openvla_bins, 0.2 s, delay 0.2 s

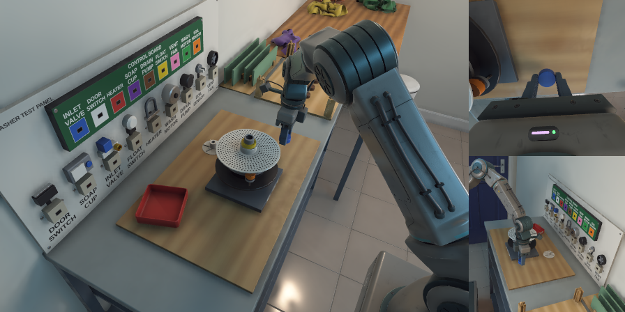R 157 -59 957, -4 72 69, 43 -61 66, 35. Base. Camera 1527, 4 -72 -69

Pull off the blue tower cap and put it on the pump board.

128 135 136 128 128 128 58 128 128 128
